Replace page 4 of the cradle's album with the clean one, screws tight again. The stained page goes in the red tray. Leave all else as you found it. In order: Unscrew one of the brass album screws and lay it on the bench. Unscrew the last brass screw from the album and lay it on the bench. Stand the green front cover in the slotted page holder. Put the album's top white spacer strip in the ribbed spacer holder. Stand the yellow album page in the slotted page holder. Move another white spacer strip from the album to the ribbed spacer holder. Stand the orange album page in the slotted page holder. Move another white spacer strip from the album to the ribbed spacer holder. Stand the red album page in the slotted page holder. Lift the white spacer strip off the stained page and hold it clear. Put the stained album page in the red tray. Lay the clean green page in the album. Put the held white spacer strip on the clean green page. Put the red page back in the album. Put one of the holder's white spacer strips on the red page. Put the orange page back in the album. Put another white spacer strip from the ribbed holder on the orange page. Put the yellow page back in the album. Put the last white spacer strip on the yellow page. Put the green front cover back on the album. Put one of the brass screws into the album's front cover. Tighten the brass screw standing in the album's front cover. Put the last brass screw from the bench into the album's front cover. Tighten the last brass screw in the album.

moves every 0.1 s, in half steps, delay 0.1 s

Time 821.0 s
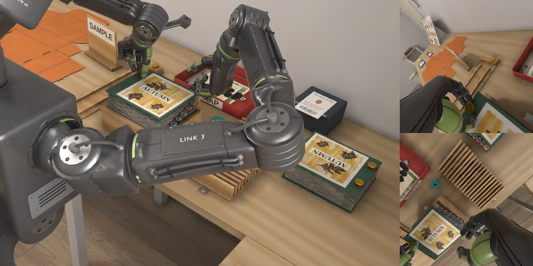C538 R507652498425547546540588475021t515529624i524564625m506565625r490540566l479539560e539620406 L472679546500600500565500424028t515474624i524432625m506432626r490460566l479460559e415614536

L499496498500418500500e551502465
L497496500500460500500
hold
hold
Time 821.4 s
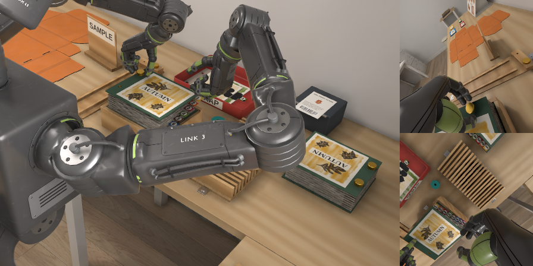C538 R507652498425547546540588475021t515529624i524564625m506565625r490540566l479539560e539620406 L472678546500600500589500454028t515474624i524432625m506432626r490460566l479460559e421614531

hold
hold
L499500498
L500500500
hold
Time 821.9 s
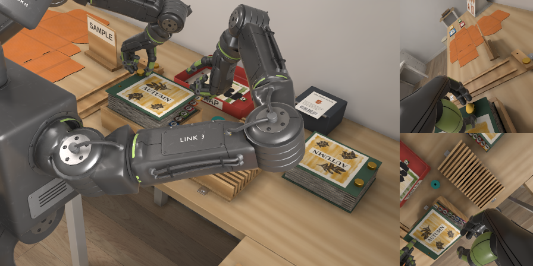C538 R507652498425547546540588475021t515529624i524564625m506565625r490540566l479539560e539620406 L472679546500600500588500453028t515474624i524432625m506432626r490460566l479460559e421614531

L497500500
hold
hold
Lt500496500i500505500m500506499
